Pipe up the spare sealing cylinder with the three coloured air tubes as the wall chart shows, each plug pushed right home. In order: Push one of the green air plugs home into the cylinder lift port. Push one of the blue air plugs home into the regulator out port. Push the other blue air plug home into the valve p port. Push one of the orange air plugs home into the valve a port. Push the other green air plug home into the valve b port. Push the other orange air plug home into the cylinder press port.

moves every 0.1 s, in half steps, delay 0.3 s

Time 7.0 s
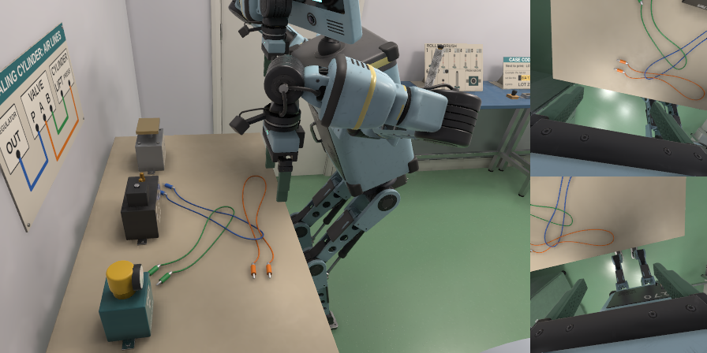C534 R507595521501600499483501598110e484555594 L510609407501600500482500598110e586567407

hold
R492500504 L501506488502492504500
R482500512 L505516469506482509487
R466500520 L502534452510468514500
R451500531 L491556440515456520500
R437500541 L468570441520450524474
R423500551 L426578455520450527500
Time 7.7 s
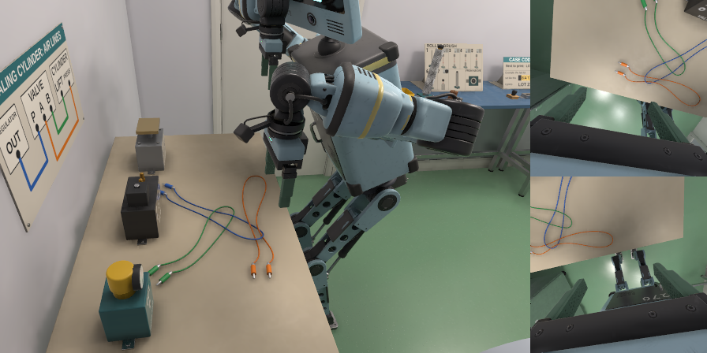C534 R504595523501600499483501598110e484555595 L510612403496600503472496596097e588571406

R419500553e488520555 L400576476519456525462
R435502540 L413558492513470516500
R457500526502500501500 L438536501509480509500e440626487
R468498521 L449530503507484507500e442606498
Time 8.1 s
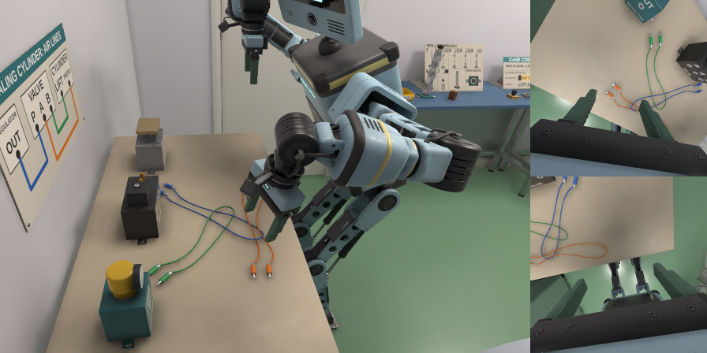C534 R489595533501600499483501598110e480560605 L499628392475596512442475578064e589586401

R469498520 L447526506507486507500e451570504
R464500523e502500521 L447530509505486506487
R445502537e504500530 L425552526506486502500
R423500551e508496540 L400578544505484496500
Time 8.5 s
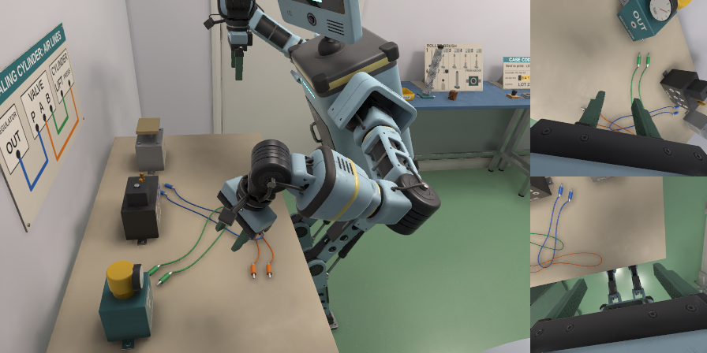C534 R480595539500600500482500598110e479563612 L485636392465593515433465566045e576610398

R408500557e508500540 L391590558497486490500
R407500559e501510530 L397582562486490488500
R408500560e497514522 L411568553475492487500
R410500559502500501500e503502517 L423552536466494489500
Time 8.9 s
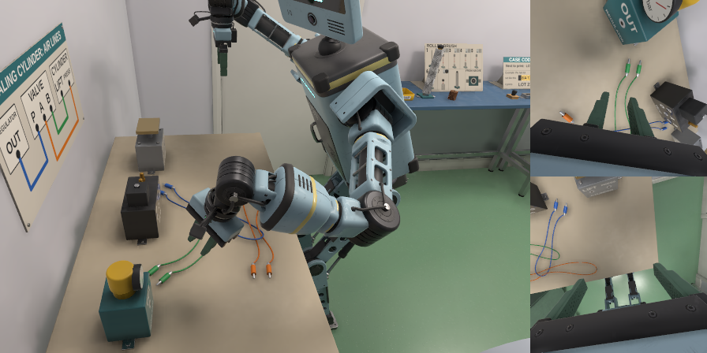C534 R465595548501600500483501598110e480563619 L467650399465592514426463556032e561624402

R416500553e504496508 L434530510460496491500
R425498547e500502503 L446510486453496494500
R443500536 L461494475458496497500
R464502523 L477486474470496501500
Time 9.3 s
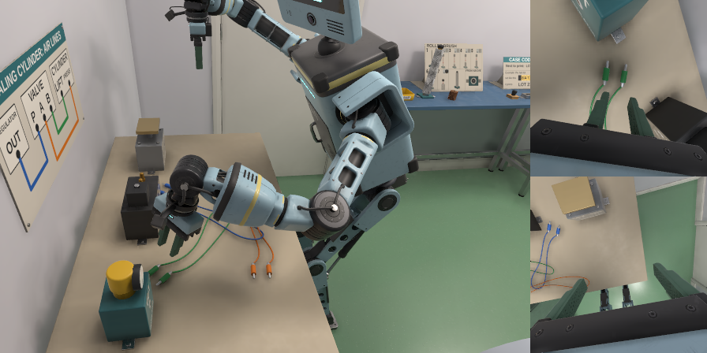C534 R445595561501600500482500598110e480565625 L447663410473596493421482558032e538632412

R483500510 L491488481484498501500
hold
hold
hold
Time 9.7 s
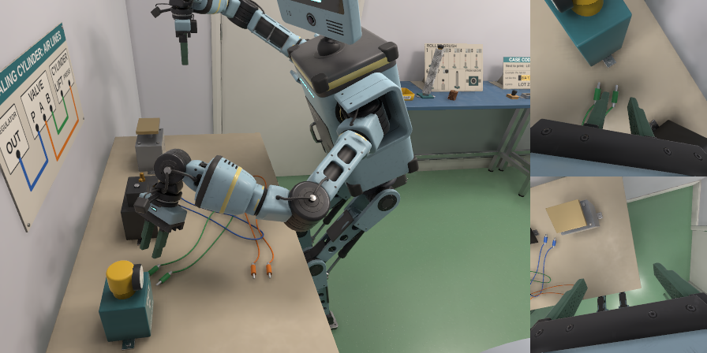C534 R434596568500600500482500598110e479566625 L440662405475591466419499558032e528631417

L500512500500498500500
L502524501500496500500
L502540504500494500500
L502548504500492500500
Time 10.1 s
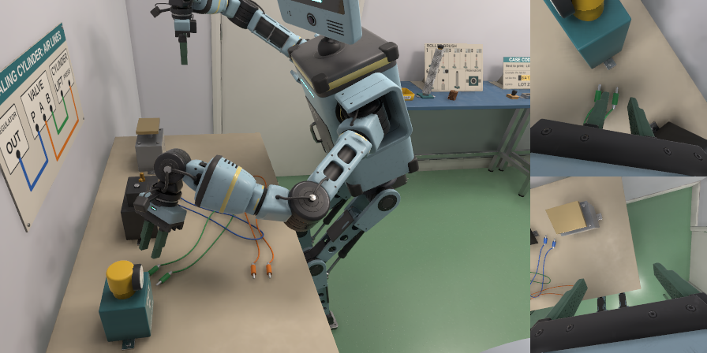C534 R434595568500600500482500598110e479566625 L440662405475591466419500558032e528630417

L503548502500494500500
L502540501500496500500
L502528501
L500516500
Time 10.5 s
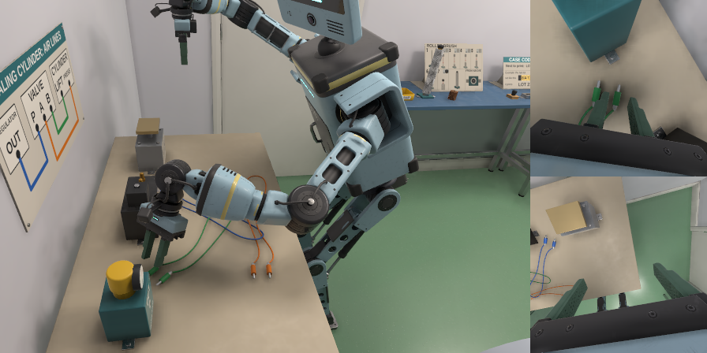C534 R434595568500600500482500598110e479566625 L440671405477591465416500554032e529634418

L500506500
hold
hold
L500500500
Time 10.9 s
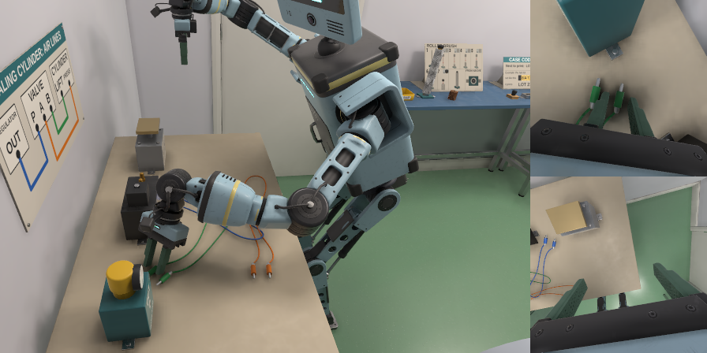C534 R434595568500600500482500598110e479566625 L441676405478591464415500553032e529636419

L500502500
L498508499
L498512499500500500468
L498508499
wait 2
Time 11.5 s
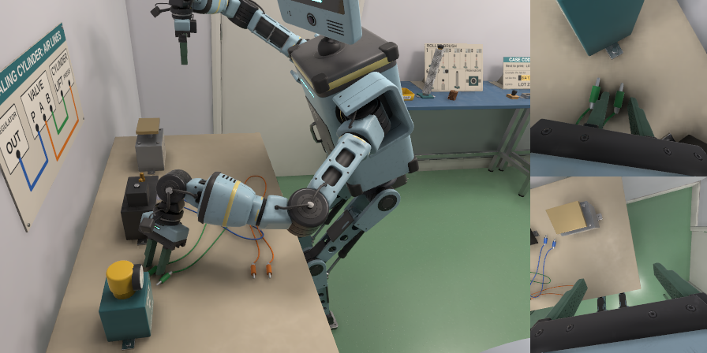C534 R434595568500600500482500598110e479566625 L440677405477591464415500553032e529637419

hold
hold
L500500500
L502484504
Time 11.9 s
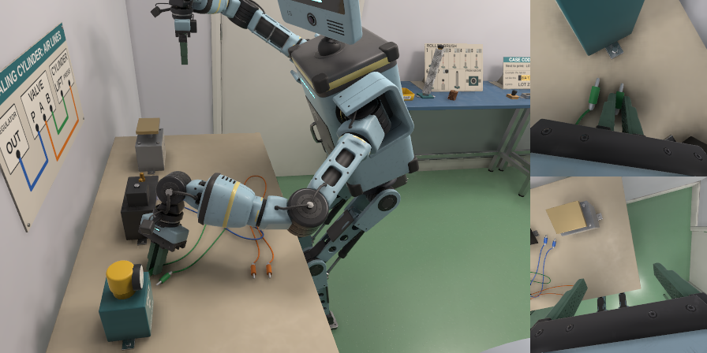C534 R434595568500600500482500598110e479566625 L440678405477591464415500553012e529637419

L505464511500502500500
L509444536500506500500
L517440563500510500500e504484491
L523456585500514500500
L524476598501518498500
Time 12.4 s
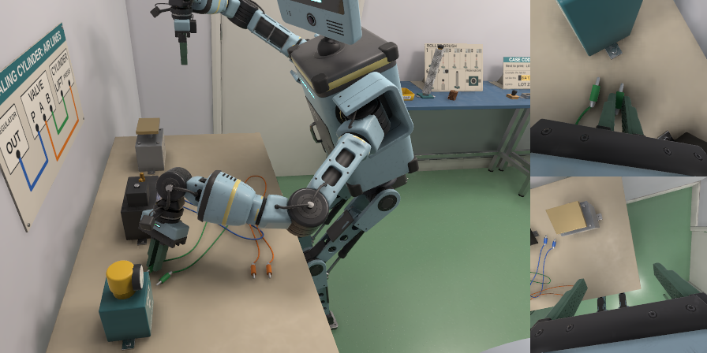C534 R434595568500600500482500598110e479566625 L441674406477591464416500554011e529636419

L519492604501520498500
L514498605500518500500
L507502605500518500500
L499502605501520498500e468510531
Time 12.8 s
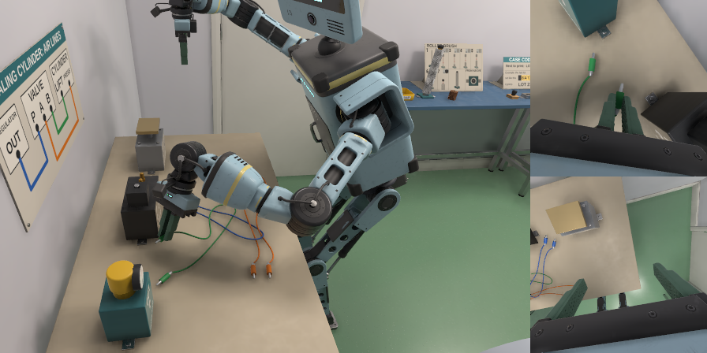C534 R434595568500600500482500598110e479565625 L445664424473591467422500563012e530635418

L493502607501520498500e462508537
L487504608500520500500e459510544
L485504612500522500500
L484502613500522500500
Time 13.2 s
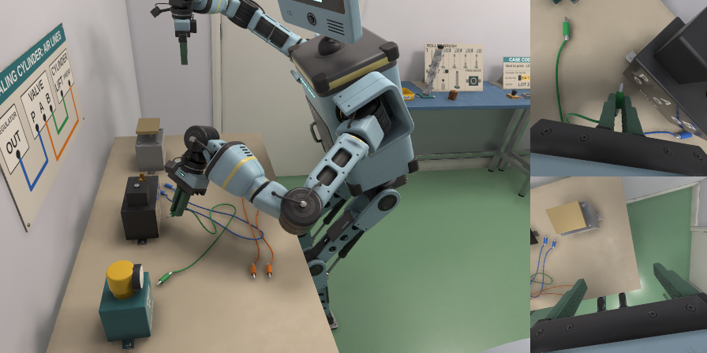C534 R434595568500600500482500598110e479565625 L447664447469591471432500573012e526639423

L482504615500522500500
L481506617500522500500
L480504618500522500500e457498568
L482504619502522501500e458494570
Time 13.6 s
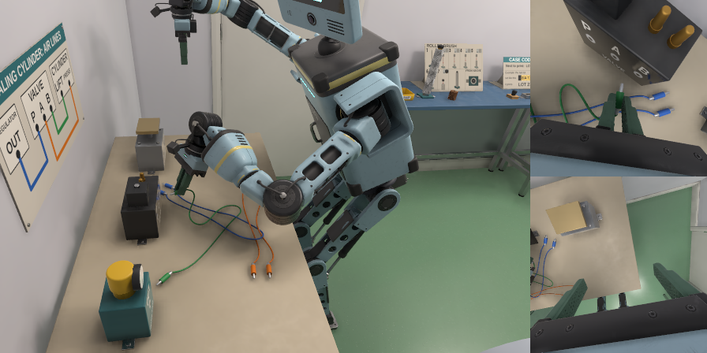C534 R434595568500600500482500598110e479565625 L444665472465591477445500583012e516641435

L482504619502524501500e462494574
L481504621500524500500e466492579
L480504618500522500500e470488584
L482504612502522501500e476488579
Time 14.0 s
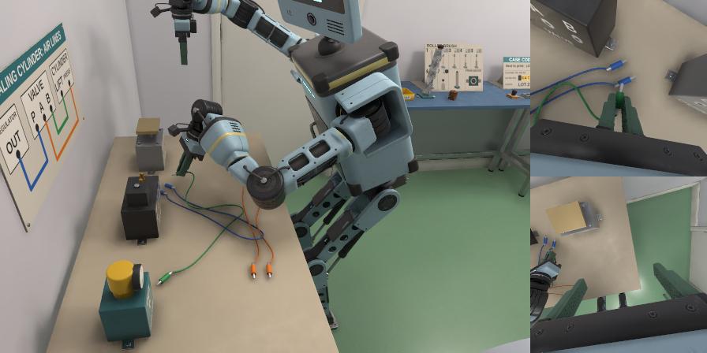C534 R434595568500600500482500598110e479566625 L440666498461591483460500592012e506641450

L488502587502518501500
L491502557500510500500
L496500527500504500500
L500500507
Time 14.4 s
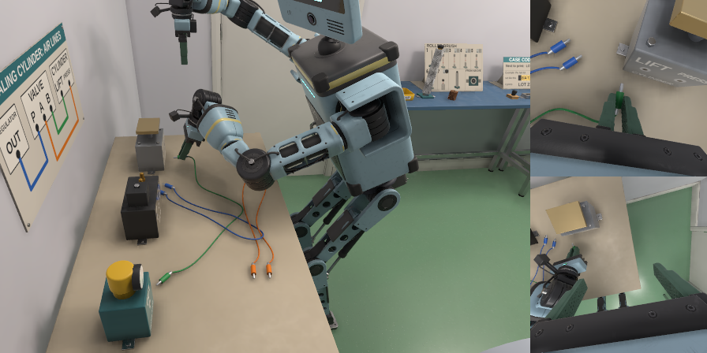C534 R434595568500600500482500598110e479565625 L435667524459591490476500597012e500639468

hold
hold
L493500493
L485500487
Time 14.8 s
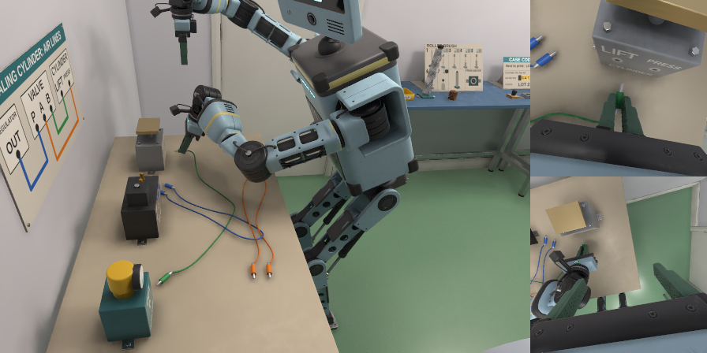C534 R434595568500600500482500598110e479565625 L434667532458591492481500598012e498638475

L479498481502502501500
L476498478
L477498481
L479498488
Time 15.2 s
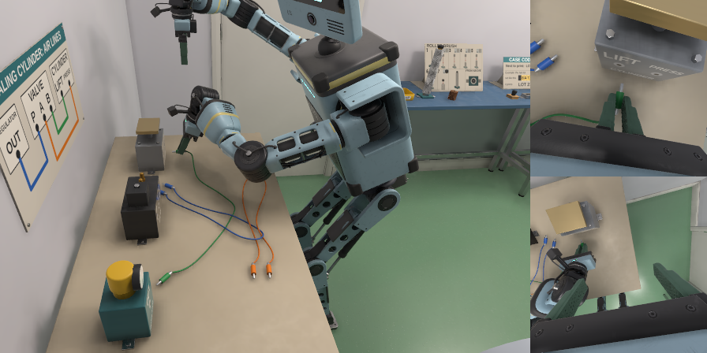C534 R434595568500600500482500598110e479565625 L432667530459591492481500598012e498637474

L482500495
L485500497
L487500498
L491500499
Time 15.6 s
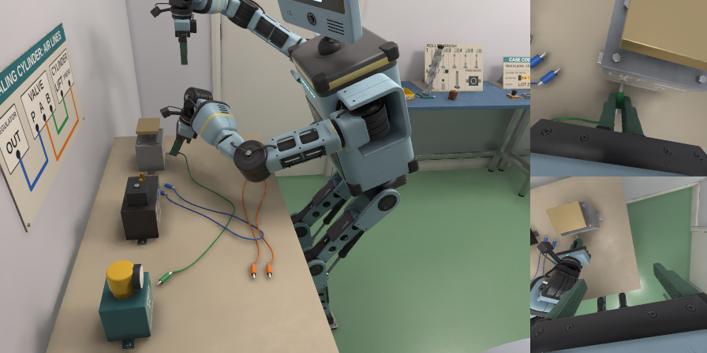C534 R434595568500600500482500598110e479565625 L427666527458591493482499598012e498636472

L494498501
L496500499
hold
hold
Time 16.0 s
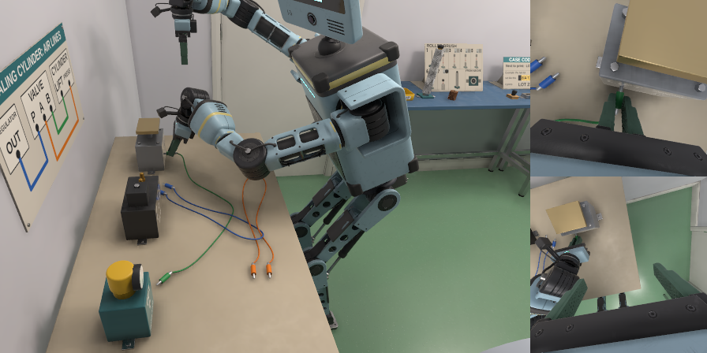C534 R434595568500600500482500598110e479565625 L425667526459591493482500598012e497635474

L487500498
L476500495
L473500496
L470502494
L475502494
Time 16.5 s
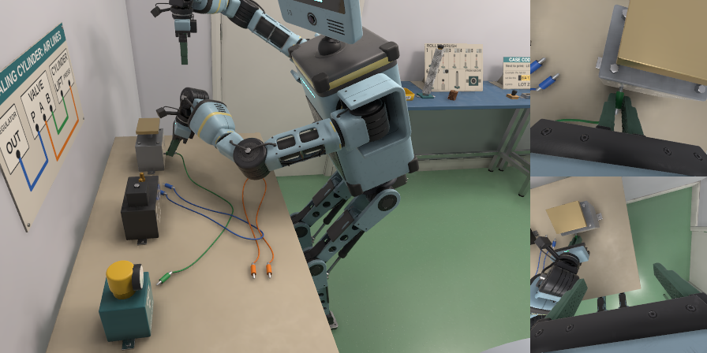C534 R434595568500600500482500598110e479565625 L425667526459591493482500598012e497635474

L476502495
hold
hold
L490500497500500503500
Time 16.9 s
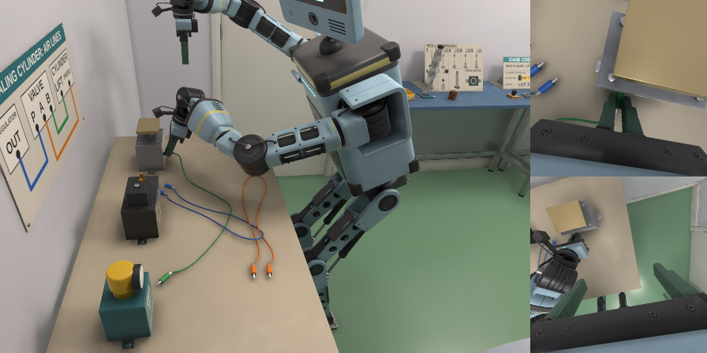C534 R435595568500600500482500598110e479565625 L423667526460591493482500598012e496633476

L500500500502500501500
L502500501
hold
hold
L500500500500500500521
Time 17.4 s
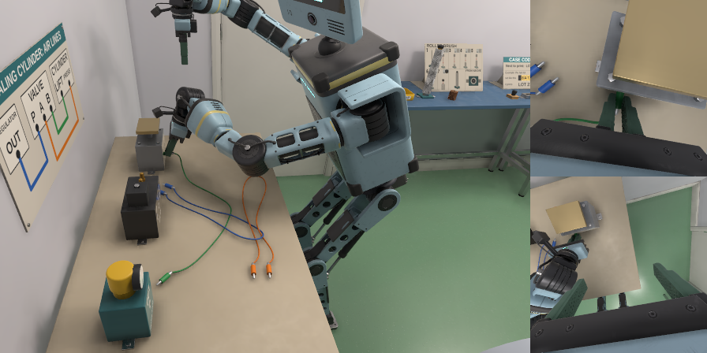C534 R434595568500600500482500598110e479565625 L423667526461592493482500598012e496634475

hold
hold
hold
hold
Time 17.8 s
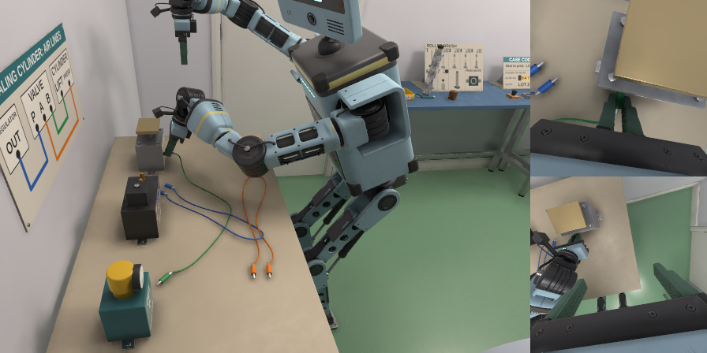C534 R434595568500600500482500598110e479565625 L423667526460591493482499598014e497634475

hold
L504492501
L509482501
L513468499500502500500e495486487
L516462492500506500500
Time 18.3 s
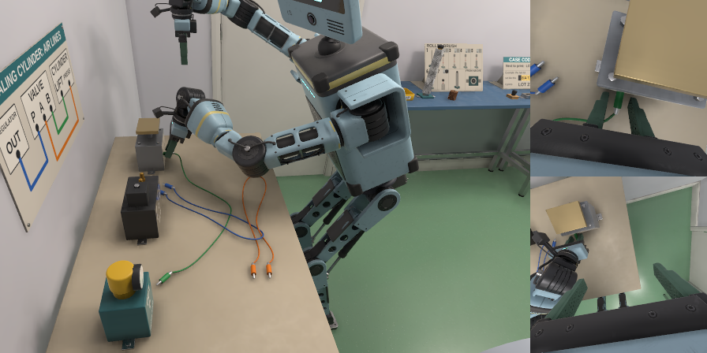C534 R434595568500600500482500598110e479565625 L423666526460592493482500598033e497634475

L517466473500518500500
L514476449500532500500
L512498420499548502500
L509512401500558503500
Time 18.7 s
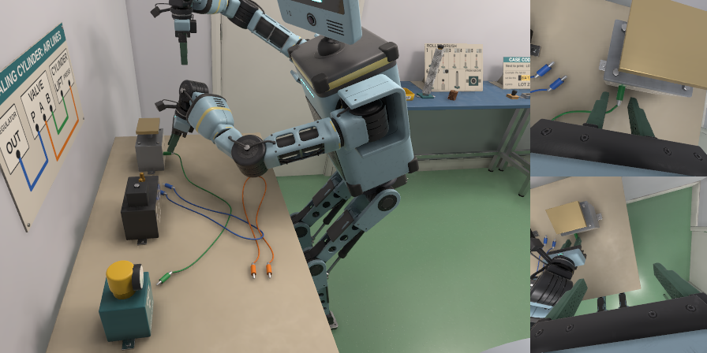C534 R434595568500600500482500598110e479566625 L426659525460591495486499599033e496632472

L508518398500560503500
L507516407500554503500
L506514433500540500500
L502508460500526500500e520494465
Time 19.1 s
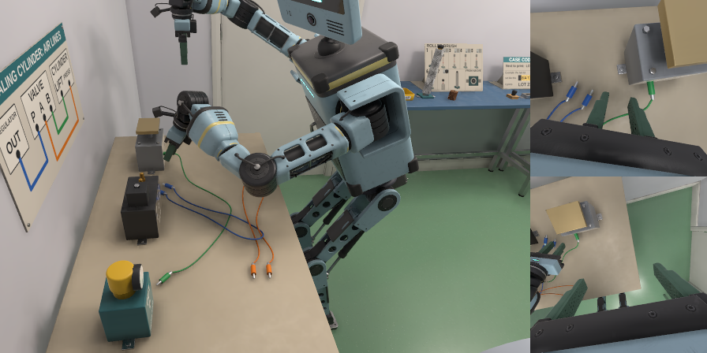C534 R434595568500600500482500598110e479566625 L429659506460591510523500597033e502634453

L501504481500512500500
L500502493
L500502500500500500500
hold
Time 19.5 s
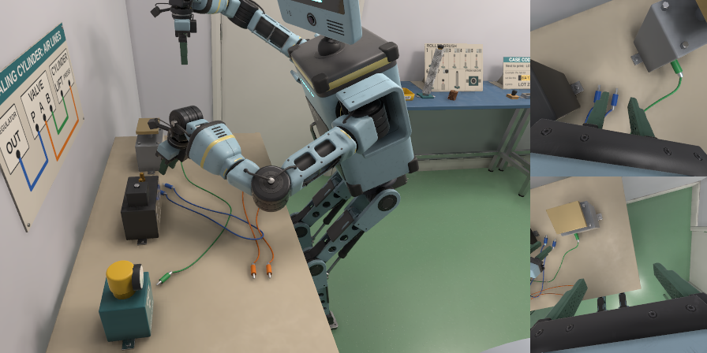C534 R434595568500600500482500598110e479566625 L430662493463591521549500587033e509635439

L500502500
L500510500
L503524500500498500500
L504540501
L503550500499498502500
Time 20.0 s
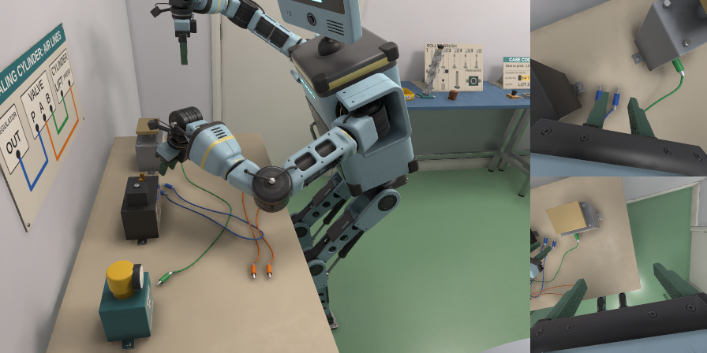C534 R434595568500600500482500598110e479566625 L430662493463591521549499587033e510635438

L503550500
L503542500500498500500
L500528500
L500518500
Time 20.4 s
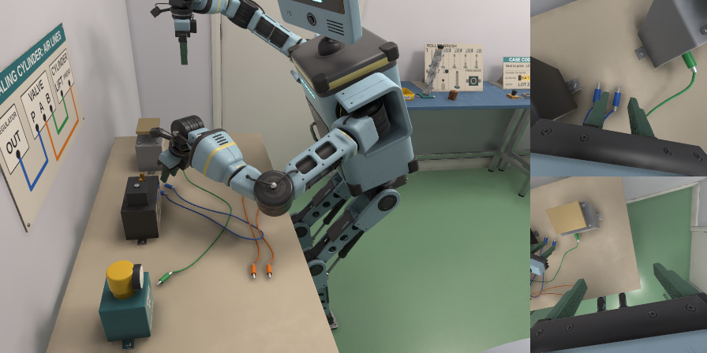C534 R434595568500600500482500598110e479566625 L430670493463590521548500588033e512639438

hold
hold
hold
hold
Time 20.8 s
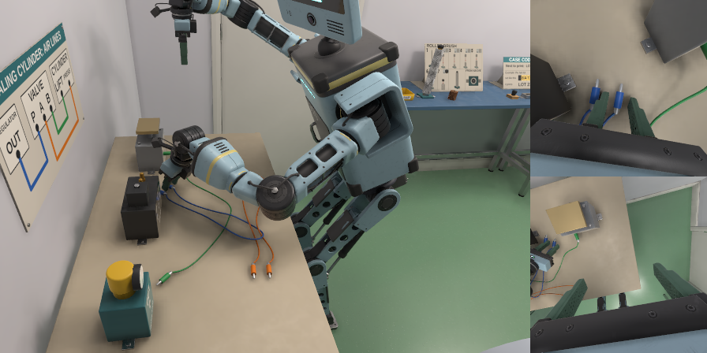C534 R434595568500600500482500598110e479566625 L431677493463590520547500588033e514642438

L501500498
L503502500500500500468
L503502500
hold
hold
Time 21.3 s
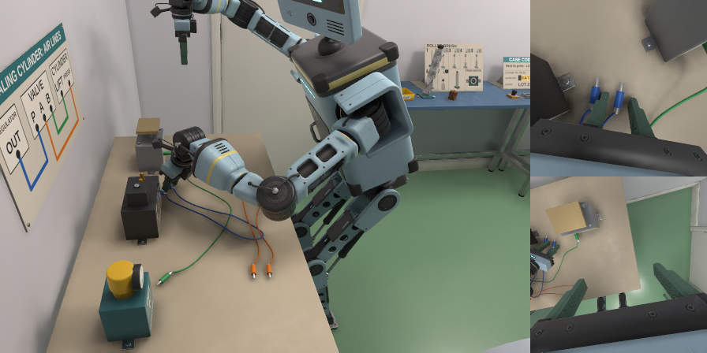C534 R434595568500600500482500598110e479566625 L431677493462590520547500588033e514642438

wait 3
L500492500
L500482500
L502470494500498500500
L507462483
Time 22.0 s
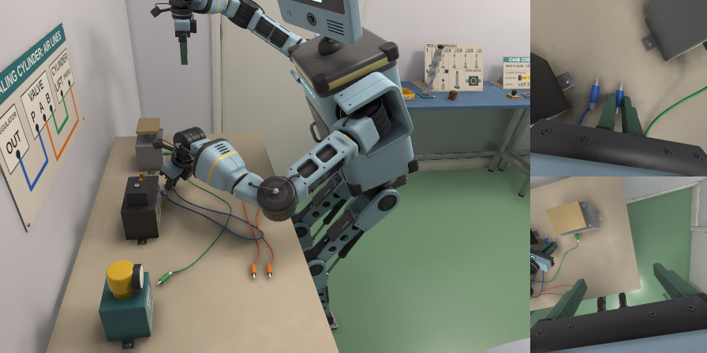C534 R434595568500600500482500598110e479566625 L431678493463590520547500588012e514642438

L518462464498494499500
L528468439498488499500
L538478414500486500500e549486437
L547490399500482500500e565488429
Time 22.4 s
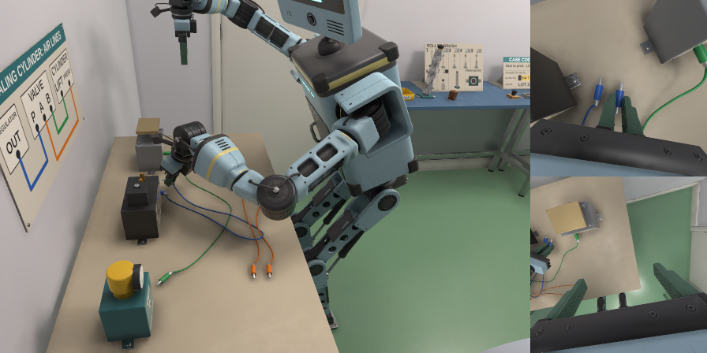C534 R434595568500600500482500598110e479566625 L432672491462590520546500589012e514640436

L552494392501480498500e573488431
L551496389501482498500
L551494389500482500500
L550496391500480500500
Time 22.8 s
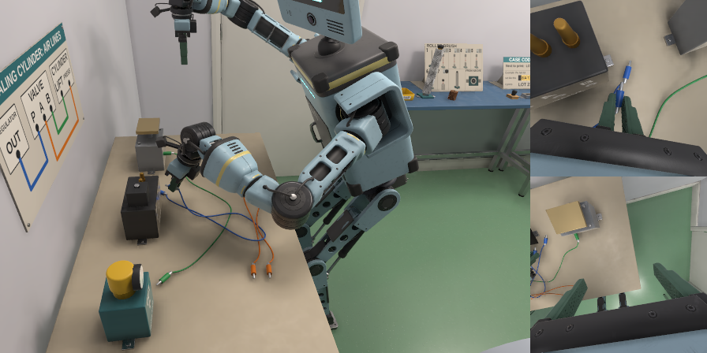C534 R434595568500600500482500598110e479566625 L440666473460590515536500593012e524637424

L542496388500480500500
L536496386500480500500
L529498383500480500500
L521502380500480500500
